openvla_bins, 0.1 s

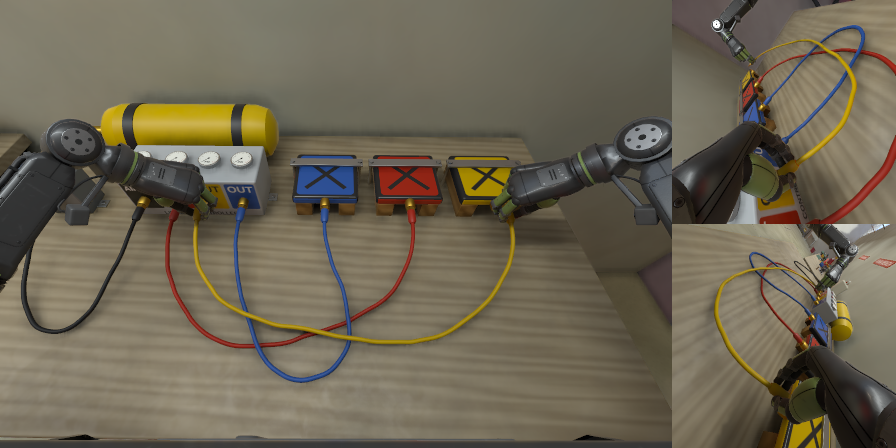R 351 -21 618, 0 40 92, -100 2 -1, 11, tips 15 32 125, 24 59 126, 7 58 126, -10 43 56, -22 41 51. L -280 -25 622, 0 39 92, -100 0 1, 11, tips 14 -31 124, 24 -58 125, 6 -58 125, -10 -43 56, -22 -42 51. Base. Head 0 53. Camera 1418, 0 -60 -80

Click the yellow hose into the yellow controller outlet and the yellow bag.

129 133 133 116 128 128 0 128 128 128 128 128 128 128 128 128 128 128 128 128 128 128 129 133 133 117 128 128 0 128 128 128 128 128 128 128 128 128 128 128 128 128 128 128 128 128 128 128 128
